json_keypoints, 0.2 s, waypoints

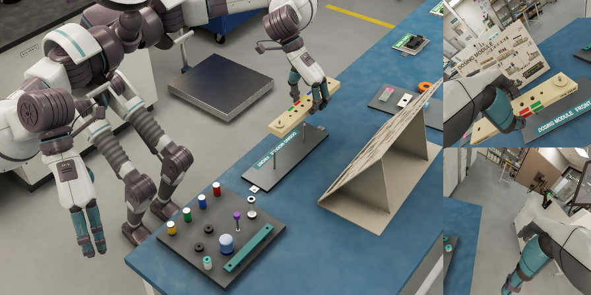R 703 -563 296, 0 1 -100, 86 -50 -1, 119, tips 21 -14 152, 30 130 154, 6 130 155. L 721 183 153, -1 -1 -100, -100 0 1, 44, tips 21 -25 153, 34 -89 155, 9 -89 154. Base. Camera 1399 -837 1116, -53 51 -68, 74 67 -7
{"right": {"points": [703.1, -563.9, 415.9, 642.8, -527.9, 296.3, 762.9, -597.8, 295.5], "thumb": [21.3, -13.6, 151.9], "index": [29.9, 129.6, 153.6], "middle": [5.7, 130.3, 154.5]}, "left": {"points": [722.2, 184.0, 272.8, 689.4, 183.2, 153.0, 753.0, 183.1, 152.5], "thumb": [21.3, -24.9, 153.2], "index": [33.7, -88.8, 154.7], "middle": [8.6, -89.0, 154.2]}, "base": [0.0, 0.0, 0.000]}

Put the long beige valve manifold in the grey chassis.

{"right": {"points": [702.2, -564.6, 415.8, 641.7, -528.8, 296.3, 762.5, -597.6, 295.4], "thumb": [21.2, -13.5, 151.9]}, "left": {"points": [726.5, 135.0, 272.8, 701.7, 134.0, 152.8, 750.5, 132.8, 152.7], "thumb": [24.7, -59.0, 143.3], "index": [31.8, -70.8, 150.5], "middle": [8.3, -73.1, 149.0]}, "base": [-0.2, -0.4, 0.000]}
